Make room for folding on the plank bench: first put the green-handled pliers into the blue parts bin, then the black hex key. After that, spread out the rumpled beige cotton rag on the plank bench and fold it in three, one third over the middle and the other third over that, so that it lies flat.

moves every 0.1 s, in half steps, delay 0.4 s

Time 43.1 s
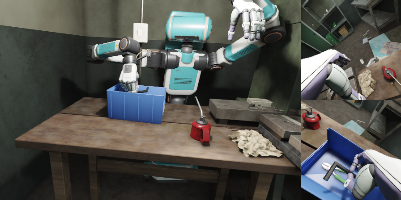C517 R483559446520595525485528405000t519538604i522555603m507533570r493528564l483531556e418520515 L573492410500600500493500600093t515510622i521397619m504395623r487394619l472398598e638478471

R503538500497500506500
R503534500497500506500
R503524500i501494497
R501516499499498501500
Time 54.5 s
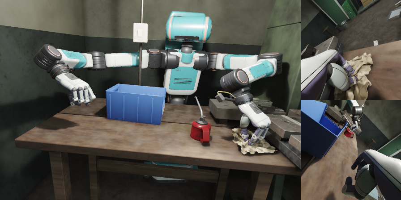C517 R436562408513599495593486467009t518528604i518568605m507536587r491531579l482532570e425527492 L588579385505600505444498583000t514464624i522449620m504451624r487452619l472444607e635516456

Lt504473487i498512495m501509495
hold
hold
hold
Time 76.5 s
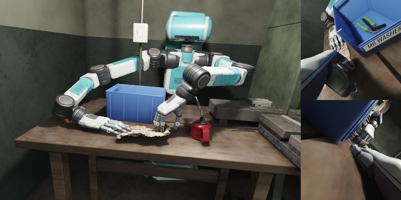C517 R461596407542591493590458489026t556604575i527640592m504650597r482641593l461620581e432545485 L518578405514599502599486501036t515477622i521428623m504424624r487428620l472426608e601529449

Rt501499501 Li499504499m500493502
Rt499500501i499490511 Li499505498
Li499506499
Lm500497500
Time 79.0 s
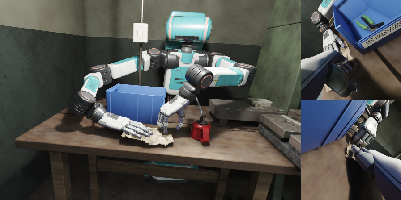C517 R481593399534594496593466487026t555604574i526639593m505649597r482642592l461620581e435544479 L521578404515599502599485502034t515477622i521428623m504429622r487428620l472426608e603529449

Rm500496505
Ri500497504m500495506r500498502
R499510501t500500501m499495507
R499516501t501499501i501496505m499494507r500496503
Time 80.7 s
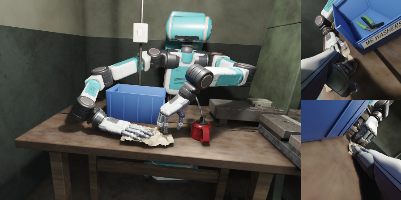C517 R482596399538592495592462488027t556604574i527641591m505651595r482642591l461620581e436546479 L521578404515599502599485502034t515477622i521428623m504428623r487428620l472426608e603529449

Ri500493508m498489511r500495506 L494454486499502501500t500501501i500499500m500501500r500498500l501498500
Rr500494506 L493466466496506507500i500499500
Rm498489512 L491484451493510513500t500501500i500499500
Ri500493508 L491498454493510513500e472498501
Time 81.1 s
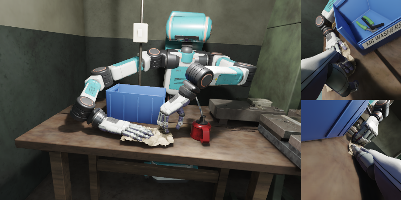C517 R482596399538592494591461488027t556604574i527641591m505651595r483642592l461620581e436547479 L521576404516599502599484502031t515475621i521430623m504428623r487431620l472429608e602528449

L492502468496506510500e480494501
Ri500492508 L497500483
Rm499488512 L500500494499502501500
hold
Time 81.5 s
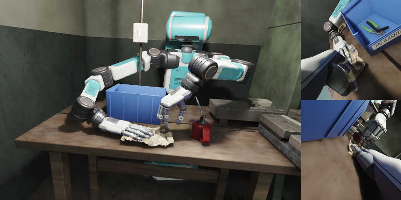C517 R482596399539592494591461488027t556604574i527641592m504651596r482642592l461620581e436547479 L520569399512599500599488499031t515475622i521429623m504429623r487429620l473427608e598526449

hold
Rr500495506
hold
Rt499500501i500492508m499488512 L500504497
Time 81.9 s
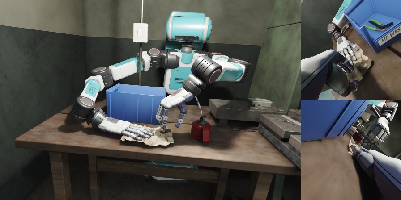C517 R482596399539592494591461488027t556604574i527640592m504651596r482641592l461620581e436547479 L519569393505600497600494495031t515475622i521429623m504429623r487429620l473427608e595525449

Ri500492509
hold
hold
L499512499
Rm499487513 L500524497e503504503
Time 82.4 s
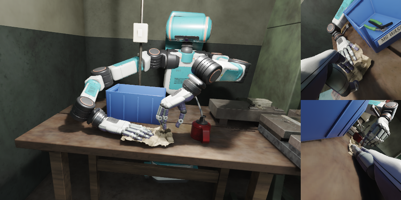C517 R482596399539592494591461488026t556604575i527640592m504650596r482641593l461620581e436547479 L519569393505600496600494495031t515475622i521429623m504429623r487429620l473427608e595525449

L503536497501500501500e504506501
Ri499492509 L504538498e509512503
Rr500495506 L501536499500498503500
L501528499
Ri500493508 L501516499
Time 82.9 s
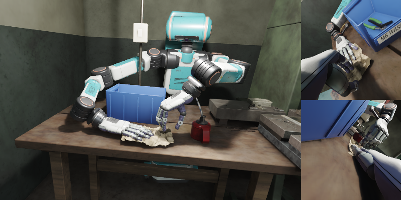C517 R482596399539592494591461488026t555604575i527640592m504650596r482641593l461620581e436547479 L519572393505600496600494495031t515475622i521429623m504429623r487429620l473427608e595526449

Ri500492508
Ri500492509
hold
Ri500492508m500487514 Lt500498500i500502500m500502500r500503500l500502500
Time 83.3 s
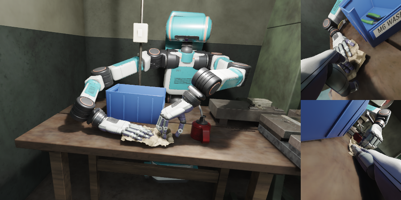C517 R482596399539592494591461488026t555604575i527640592m504650596r482641593l461620581e436547479 L520579393504600496600496495031t515475622i521429623m504429623r487429620l473427608e597529449

Ri500493507r501495506 Lt500495500i500505500m500505500r500506500l500505500
Rt501500500i500494507 Lr500506500
Ri500492508 Lt500496500i500506500m500505500r500506500l500504500
Ri499492508m499488512r500495505 Lt500496500i500506499m500505500r500506500l500505500
Rt501499500r500495504 Lt500496500i500506499m500505500r500506500l500505500
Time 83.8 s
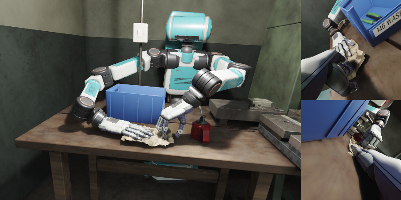C517 R482596399539592494591461488026t555604575i527640592m504650597r482641593l461620581e436547479 L519579393503600496600497495030t515475622i521430623m504430623r487429620l473427608e597530449

Rt501500500r501493507 Lt500496500i500505499m500505500r500506500l500505500
Rt500500501 Lt500496500i500502500m500504500r500506500l500505500
Rm499487512r500495504 Lt500496500m500504500r500506500l500505500
Rt499500500 L501508499t500496500i500501500m500505500r500506500l500505500
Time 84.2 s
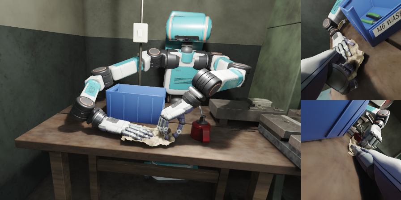C517 R482596399539592494591460488026t556604575i527640592m504650597r483641593l461620581e436547479 L519579393503600496600497495021t515470622i521434623m504435623r487436620l473432608e597530449

Rm500486512 Lt500496500i500502500m500505500r500506500l500506499
Rm500486513 L503510497t500496500i500504499m500501500r500506499l500506499
Rm500485514r501495505 Lt500496500i500504499m500499500
Rm500486513r501494506 Lt500496500i500504499l500501500
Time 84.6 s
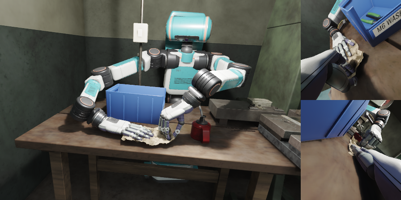C517 R482596399539592494591461488026t556604575i527640592m504650597r483641593l461620581e436547479 L519579393503600496600497495010t515465622i521439622m504440623r487445620l473440608e597530449

Ri500492509 Lt499495500i500501500r500501500l500501500
Rm500486514 Lt499495500i500501500l500504499
Rr501494507 Lt499494500i500503499
Ri500492508 Lt500494499i500504499
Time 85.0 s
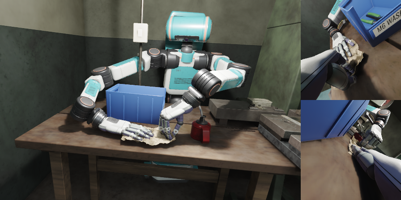C517 R482596399539592494591461488026t555604574i527640592m504650596r482641592l461620581e436547479 L519579393503600496600497495003t516460622i521443622m504442623r487451619l472446607e597530449

hold
Rm500486514r500495506 Li500503500
Rr500494507 L499510499i500501500
Rr500495506 Lt501489495i499505499m500504499r500496500l500496501
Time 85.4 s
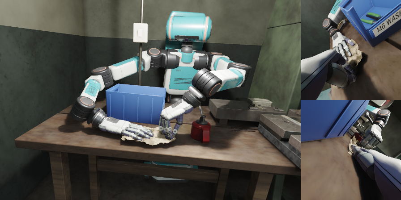C517 R482596399539592494591461488026t555604574i527640592m504650596r483640593l461620581e436547479 L520579393503600496600496495001t515458623i521443622m504441623r487452619l472449606e597530449

Rr500496505 Lt502479489i499511496m500507497
Lt504472484i499515495m501509496
Rm500486514 Lt504474485
L499508499l500499500
L497508500
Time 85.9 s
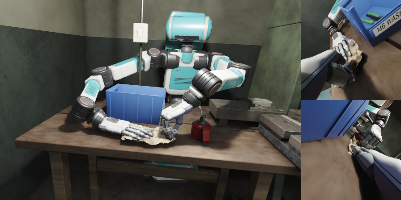C517 R482596399539592494591461488026t555604574i527640592m504650597r483641593l461620581e436547479 L520579393504600496600496495000t515455623i521443622m504442623r487450619l472449606e596529449

L494508500
Rr500496504 L492508500
Ri499493508 L492510500
Rr499496504 L492510500
L490510499501502499500
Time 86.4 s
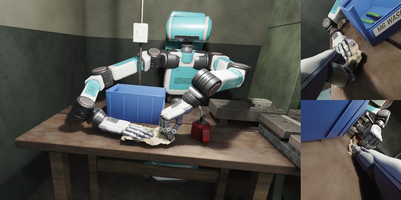C517 R482596399539592494591461488026t555604574i527640592m504650597r483641593l461620581e436547479 L519579393504600496600496495000t515454622i522443622m505444622r487448619l472446607e596530449

L490510499501502496500
L489510500500500494500
Ri500492509m501485515 L489510500500500492500
L492508500500500492500
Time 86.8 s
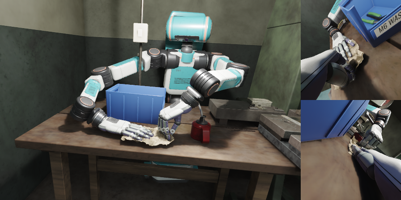C517 R482596399539592494591461488026t555604574i527640592m504650596r483641593l461620581e436547479 L518579393504600496600496495000t515454622i522443622m505444622r487448619l472446607e595530449

L492508500500500492500m500505498
Rm501486514 L496508499501500493500
L496508499501500493500
Rt499500500 L497510500500500494500
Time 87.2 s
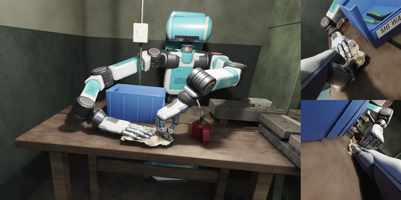C517 R482596399539592494591461488026t555604574i527640592m504650596r482641593l461620581e436547479 L516579393508600496600492495000t515454622i522443622m505445622r487448619l472446607e591528449

Rr500497504
Rt498501500
Rt498501500
Rt497501500i499491509m500486513
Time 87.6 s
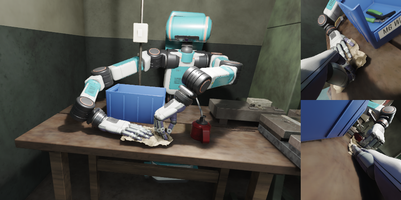C517 R482596399539592494591461488026t555604574i527640592m504650597r482641593l461620581e436547479 L516579393513599496599487495000t514454622i522443622m504445622r487448619l472446607e587527450

Rt499500500
Rt502500500i499492508
Rm500485514 L500508500
L497500500500498497500
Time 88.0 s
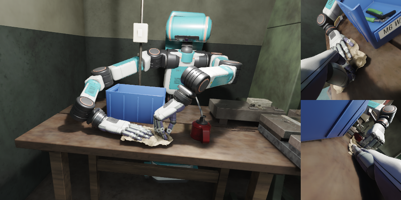C517 R482596399539592494591461488026t554604574i527640592m505650597r482641593l461620581e436547479 L515579393514599495599486495000t514454622i522444621m504445622r487448619l472446607e587527450

L494492500
Rt501499500 L492482500497496497500
Rm500485515 L490476499497494497500
Rm500484515 L486474500497494497500
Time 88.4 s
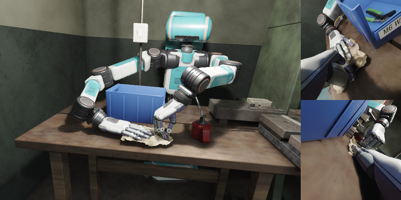C517 R482596399539592494591461488026t554605574i527640592m504650596r482642593l461620581e436547479 L515579393514599495599486495000t514454622i522444621m504445622r487448619l472446607e587527450

L483476501496494496500
L477478501496494496500
Rt500500501 L472478501496494496500
Rr500496503 L469484501497494497500
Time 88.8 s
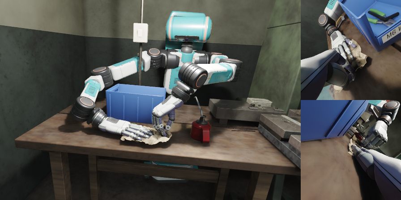C517 R482596399539592494591461488026t555604574i527640592m504650596r482642593l461620581e436547479 L514576393516599494599484499000t514454622i522444621m504445622r487448619l472446607e587524450

L468488502496494499500
L466494501494494500500
L465500503496492502500t505475486
Rm500484515 L468506502497492500500
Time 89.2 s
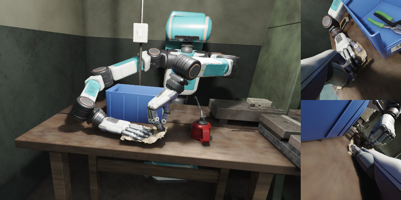C517 R482596399539592494591461488026t556604574i527640592m504650596r482641593l461620581e436547479 L509570394519598492598481504000t514454622i522444621m504445622r487448619l472446607e582521451

Rr501497504 L472510501497494500500
L475512501497496500500
L480514501497496500500
Rm500484516r501497504 L483514501499496501500
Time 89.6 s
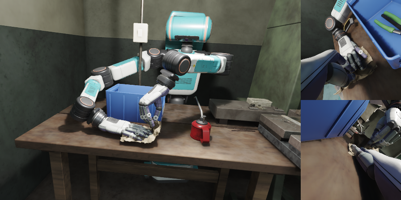C517 R482596399539592494591461488026t556604574i527640592m504650597r482641593l461620581e436547479 L502568395520597490598481509000t514453621i522444622m504445622r487448619l472446607e577519452

L487512499499496501500
hold
Rt499500500m500485515
Rm500484515
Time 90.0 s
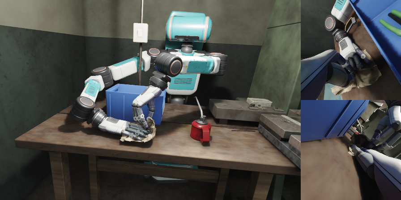C517 R482596399539592494591461488026t556604574i527640592m504650597r482641593l461620581e436547479 L497570395520597489597481514000t514453621i522444622m504445622r487448619l472446607e572520454

L499502499
Rr500497504
Ri499493508m500485515
Rm500484515
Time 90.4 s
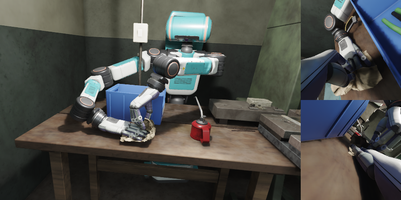C517 R482596399539592494591461488026t555604574i527640592m505650597r483641593l461620581e436547479 L495572395520597488597482516000t514453621i522444622m504445622r487448619l472446607e570521454

R496524504t501500500
R496516504506502517500m500485515
R493510504i499493508m500484515
R476506505505502515500r500497503
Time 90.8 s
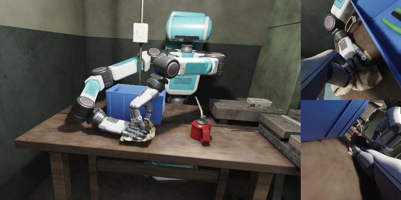C517 R482596399539592494591461488026t555604574i527640592m505650597r483641593l461620581e436547479 L495572395520597488597482516000t514453621i522444622m504445622r487448619l472446607e570521454

R456506508505502513500
R442506512
R440508512i499496504m499487512r500499500
R441510510m499488511r500501498
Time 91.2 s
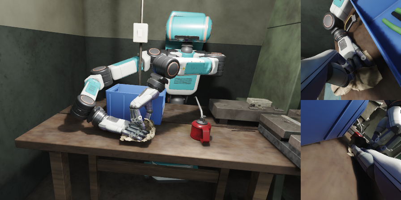C517 R481595399537593495592463487025t556604574i527639593m505649598r483641594l461620581e436546479 L495572395520597488597482516000t514453621i522444621m504445622r487448619l472446607e570521454

R449512510i500498502m499489510r500503497
R468520508i500499501m500490509
R485526505i500499500
R492524503i500499501m500490510
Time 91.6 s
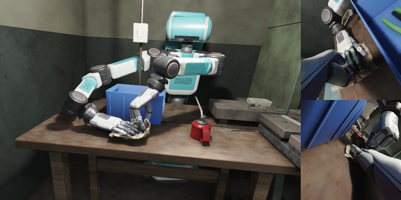C517 R473593400535594495593465486023t556604574i526637596m505647600r483639596l461620581e434544481 L495572395520597488597482516000t514453621i522444622m504445622r487448619l472446607e570521454

Ri500498502m500489511
Ri501497503
Rm500487513
hold
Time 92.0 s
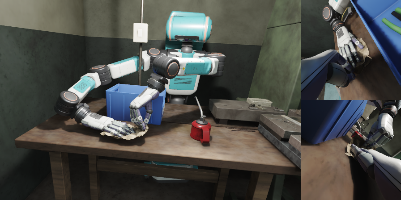C517 R465594401535594495593465485025t556604574i526639594m504649598r482641593l461620581e434544481 L495572395520597488597482516000t514453621i522444622m504445622r487448619l472446607e570521454

hold
R497518503i501497504m500486514r500499501
Rr500498501
R496518504i501496505m500486514r500498502
hold
Rm500485515r499498502
L500500500
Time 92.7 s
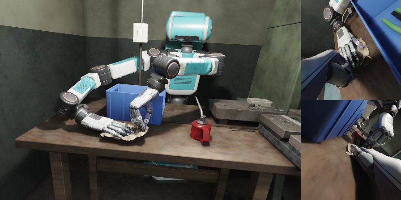C517 R464595401535594495592465485027t556604574i527640591m504651596r483642592l461620581e434545481 L495572395520597488597482516000t514453621i522444622m504445622r487448619l472446607e570521454

Rr499498502
Rr500498503
R494520503i500496505 Le500492500
Rm501484516
R497518503i500495506
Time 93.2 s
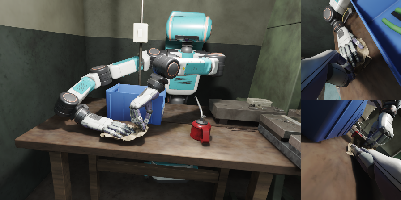C517 R464595401535593495592464485027t556604574i527641592m504651596r482642592l461620581e434545481 L495572395520597488597482516000t514453621i522444622m504445622r487448619l472446607e570521454

R494510503
R490498505r499497503
R483484506m500484515r499498503
R473470508503502508500r499500500
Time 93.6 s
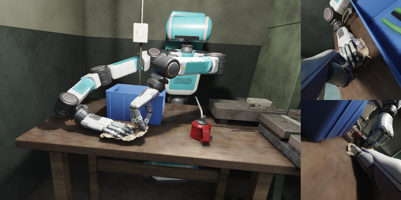C517 R464595401535593495592464486027t556604574i527641591m504651595r483642592l461620581e434545481 L495572395520597488597482516000t514453621i522444622m504445622r487448619l472446607e571520454

R456464511503506508500i500502498m500489509r500502498
R440466515502508507500i500504496m500495504r501502498 Lr500501500
R444480513502506504500m500506495
R463500507i500502497m500513489
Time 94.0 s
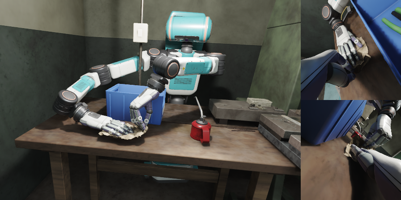C517 R463593401534594495593466485022t556604574i527637596m505646602r482639595l461620581e433544482 L495572395520597488597482516000t514453621i522444622m504445622r487448619l472446607e571520454

R482506502i500502498m500512488r500500499
R493504502
R500500503499500501500m500503496
Rm500502497
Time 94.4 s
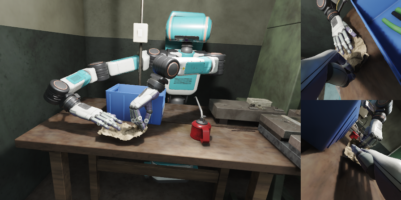C517 R453587404530595495593469481018t556604574i527639594m505636610r482641593l461620581e430540485 L495572395520597488597482516000t514453621i522444622m504445622r487448619l472446607e571520454

Rm500501499
hold
hold
hold
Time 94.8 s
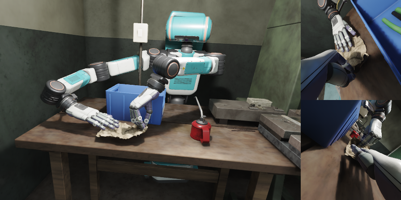C517 R449587404530595495593470480026t556604574i527641592m505649598r482642592l461620581e431540484 L495572395520597488597482516000t514453621i522444622m504445622r487449619l472446607e571520454

hold
hold
hold
hold
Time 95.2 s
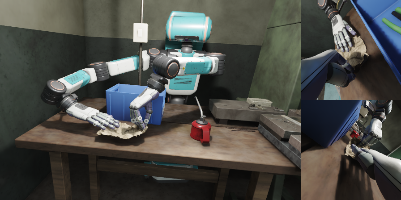C517 R449587404529595495593470480027t556604574i527641591m505650597r482642592l461620581e430540485 L495572395520597488597482516000t514453621i522444622m504445622r487449619l472446607e571520454

hold
hold
hold
hold
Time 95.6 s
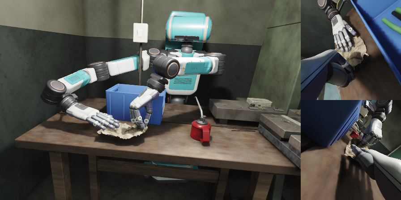C517 R449587404529595495593470480027t556604574i527641591m505650597r482642592l461620581e430540485 L495572395520597488597482516000t514453621i522444622m504445622r487449619l472446607e571520454

hold
hold
hold
hold
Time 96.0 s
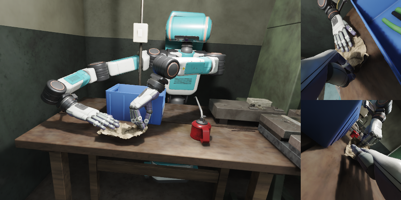C517 R449587404529595495593470480027t556604574i527641591m505650597r482642592l461620581e430540485 L495572395520597488597482516000t514453621i522444622m504445622r487449619l472446607e571520454

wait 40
R494506500500500497500
R489516500498500496500
R487520499497502494500
R489516500497502494500
R494508500
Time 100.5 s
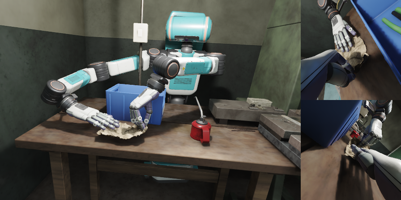C517 R449588404529595495593470480027t556604574i527641591m505650597r482642592l461620581e430540485 L495572395520597488597482516000t514453621i522444621m504445622r487449619l472446607e571520454

R499504501
hold
hold
hold
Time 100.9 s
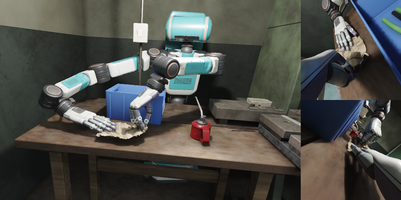C517 R447591404533594493592466480027t556604574i527641591m505650597r482642592l461620581e432542483 L495572395520597488597482516000t514453621i522444621m504445622r487449619l472446607e571520454

R500500500
R500506500
R500510500
R500512500
R501512501
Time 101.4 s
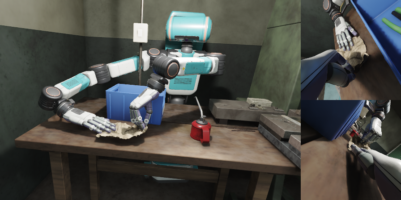C517 R447592404533594493592466480027t556604574i527641591m505650597r482642592l461620581e432543483 L495572395520597488597482516000t514453621i522444621m504445622r487449619l472446607e571520454

R501512501
R500512500
Rm500498502r500499501
Rm499497503r500498502
